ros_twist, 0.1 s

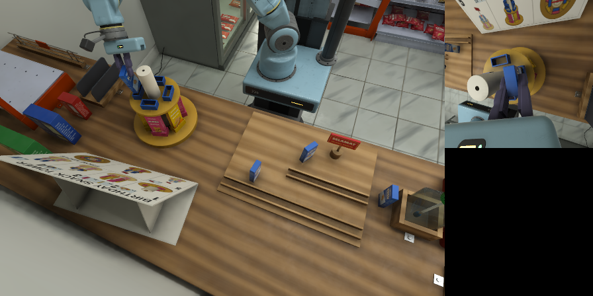R 517 -340 1084, 50 28 -82, 28 -95 -16, 14. Base. Camera 888 171 1604, -42 -25 -87, -40 91 -7

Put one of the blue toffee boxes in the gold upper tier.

twist: {linear: {x: 0.003, y: -0.003, z: -0.016}, angular: {x: 0.00, y: 0.00, z: 0.00}}
gripper: {position: 0.000}
cmd_vel: {linear: {x: 0.000, y: 0.000}, angular: {z: 0.00}}
